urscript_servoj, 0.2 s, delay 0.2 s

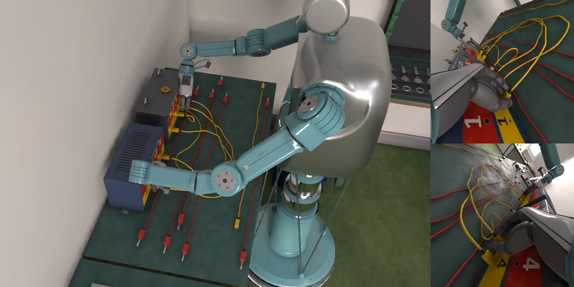R joints 47 21 -34 47 76 -76 -99, 526 -210 826, 12 2 -99, -12 99 0, 20, tips 15 29 124, 23 64 125, 6 64 125. L joints 47 22 -35 47 77 -76 -98, 524 215 826, 11 -1 -99, 9 100 0, 20, tips 15 -29 124, 24 -65 125, 6 -64 125. Torso joints 384. Base. Camera 181 1093 2048, 11 -67 -73, -98 -19 3
servoj([0.8227, 0.3708, -0.6005, 0.8167, 1.3258, -1.3300, -1.7304]) # right
rq_move(202) # right
set_thumb([0.015, 0.029, 0.124]) # right
set_index([0.023, 0.064, 0.125]) # right
set_middle([0.006, 0.064, 0.125]) # right
servoj([0.8196, 0.3859, -0.6082, 0.8260, 1.3372, -1.3244, -1.7039]) # left
rq_move(202) # left
set_thumb([0.015, -0.029, 0.124]) # left
set_index([0.024, -0.065, 0.125]) # left
set_middle([0.006, -0.064, 0.125]) # left
set_torso([0.384])
set_base([0.000, 0.000, 0.0000])

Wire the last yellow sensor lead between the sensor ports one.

servoj([0.7238, 0.4636, -0.5726, 1.0995, 1.3093, -1.3236, -1.5080]) # right
rq_move(204) # right
set_thumb([0.015, 0.030, 0.124]) # right
set_middle([0.007, 0.064, 0.125]) # right
servoj([0.7228, 0.4732, -0.5806, 1.0888, 1.3198, -1.3020, -1.5115]) # left
rq_move(204) # left
set_base([0.000, 0.000, -0.0001])
